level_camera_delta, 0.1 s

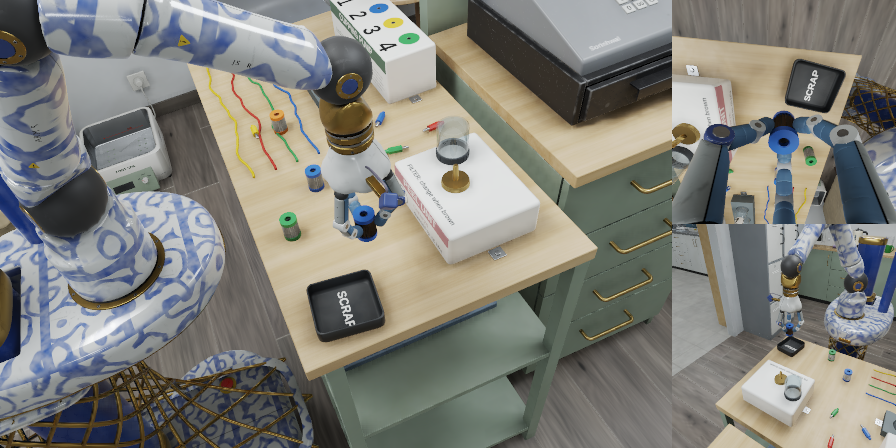R -47 602 542, 0 100 0, -100 0 6, 26, tips 0 -21 146, 18 10 146, -18 11 146. Base. Camera 1608, -11 74 66, 99 15 0

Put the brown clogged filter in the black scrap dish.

R468515471500509500485t500514494i481491490m517488490 B500500500
